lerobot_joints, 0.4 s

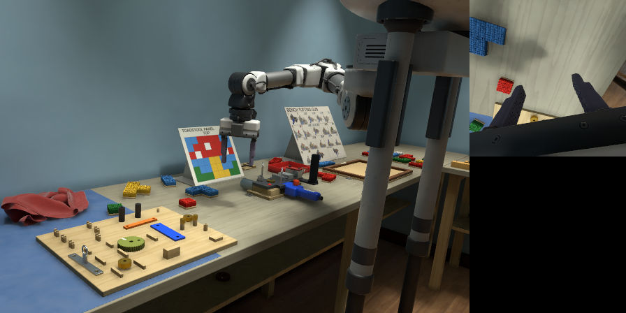R joints 43 103 -88 134 -79 83 145, 554 141 152, 0 -1 -100, -82 -57 0, 71. Torso joints 616. Base. Camera -254 925 397, 71 -68 -20, -68 -73 7
{"j1.pos": 43.2, "j2.pos": 103.3, "j3.pos": -88.5, "j4.pos": 133.9, "j5.pos": -79.4, "j6.pos": 82.5, "j7.pos": 145.2, "grip.pos": 65, "t1.pos": 615.8, "forward.pos": 0.0, "left.pos": 0.0, "turn_left.pos": 0.0}

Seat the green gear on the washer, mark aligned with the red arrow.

{"j1.pos": 23.9, "j2.pos": 102.9, "j3.pos": -91.3, "j4.pos": 127.7, "j5.pos": -80.7, "j6.pos": 81.5, "j7.pos": 153.1, "grip.pos": 65, "t1.pos": 614.4, "forward.pos": 0.0, "left.pos": 0.0, "turn_left.pos": 0.0}
